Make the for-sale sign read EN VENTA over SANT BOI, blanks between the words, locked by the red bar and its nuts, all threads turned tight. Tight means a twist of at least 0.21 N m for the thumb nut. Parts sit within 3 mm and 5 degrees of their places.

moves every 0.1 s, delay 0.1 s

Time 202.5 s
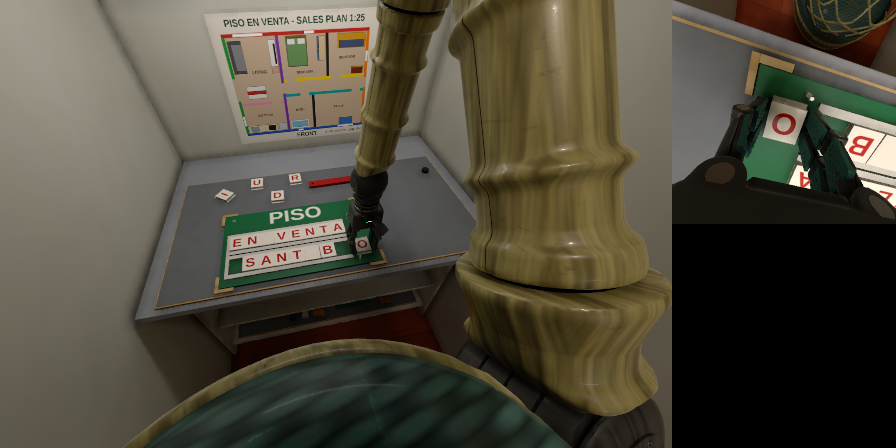C548 R518654368500600500402500478053e527478340 E475548

hold
R500500499
hold
hold
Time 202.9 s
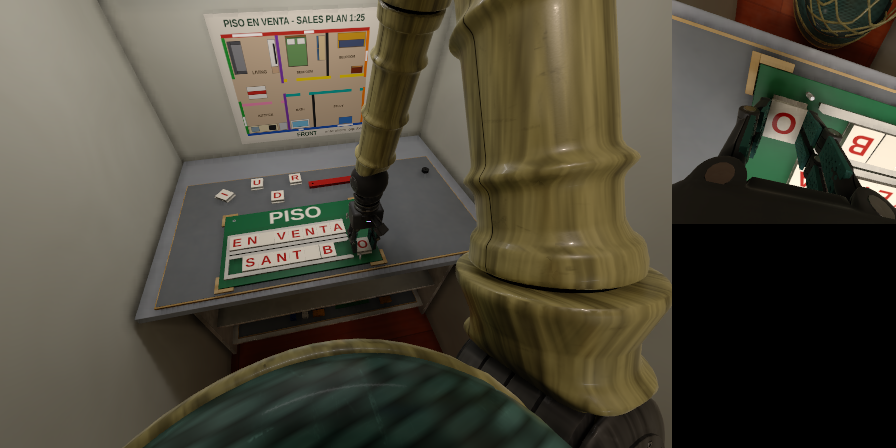C548 R518653367500600500402500478044e528478340 E475548

hold
R498500500
R496501499
R494501499
R494501499
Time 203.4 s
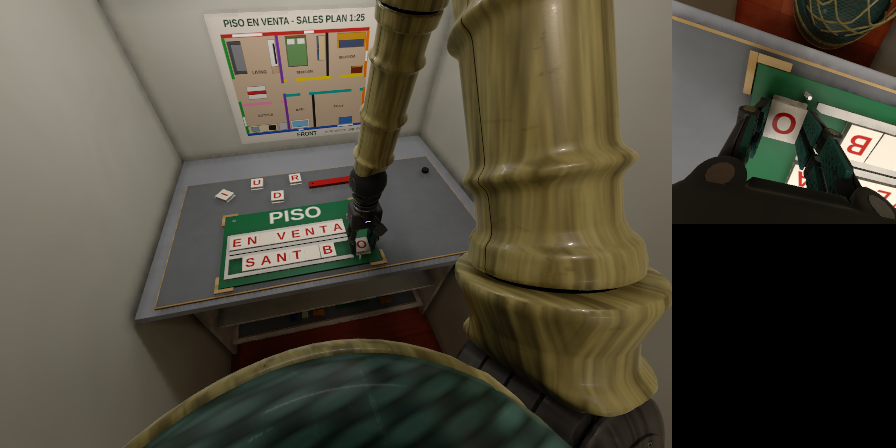C548 R516653367500600500402500478044e526478340 E475548

R494501499
R494501499
R493501498
R493501498
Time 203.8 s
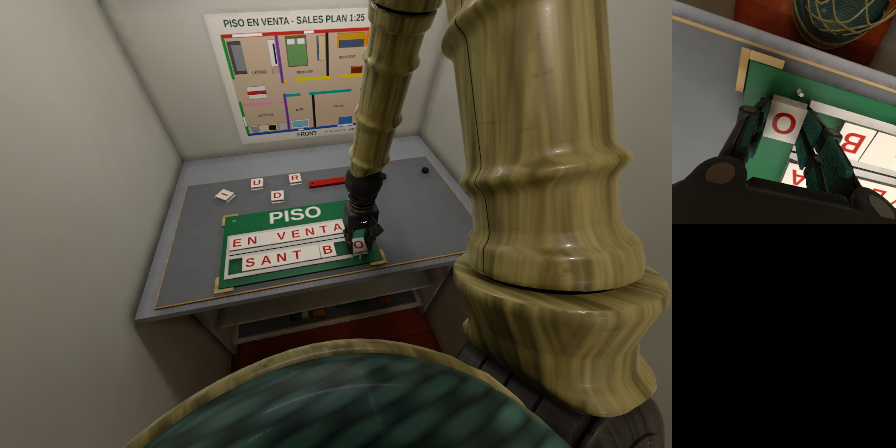C548 R514653367500600500402500479044e524478340 E475548

R494501498
R494501499
R494501499
R494501498
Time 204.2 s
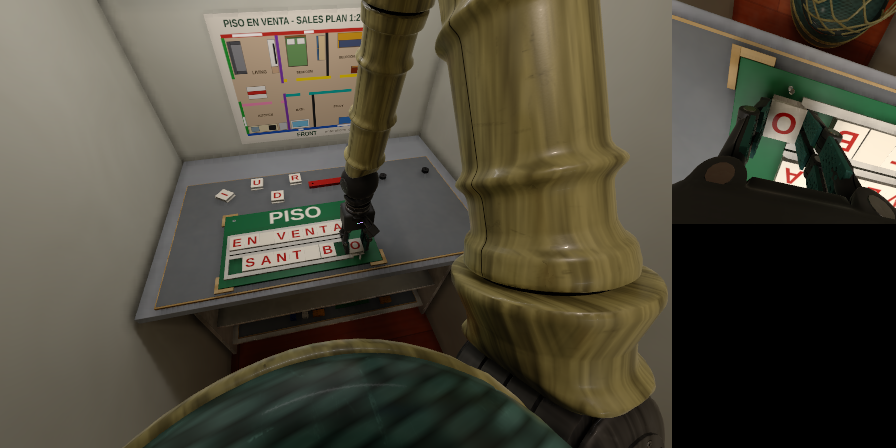C548 R512653366500600500402500479044e522478339 E475548

R494501498
R494501498
R494501498
R494501498
